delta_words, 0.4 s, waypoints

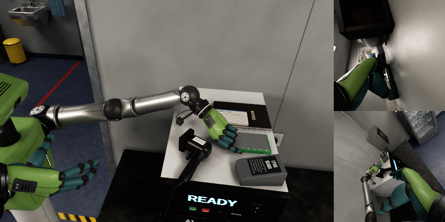R -213 422 410, 30 21 93, 86 37 -36, 96, tips 15 -12 123, 21 106 124, 4 106 125, -13 107 122, -28 104 102. L 233 622 654, 84 54 -1, 1 1 100, 55, tips 14 0 125, 14 -95 126, 6 -44 69, -10 -40 61, -21 -40 56. Camera 1961, 0 60 80, 100 0 0

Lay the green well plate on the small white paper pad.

R right 0 L left 3 up 14 away 3 tipaway 0 close 14t502474500i502528500m500500495r500500497l500499497
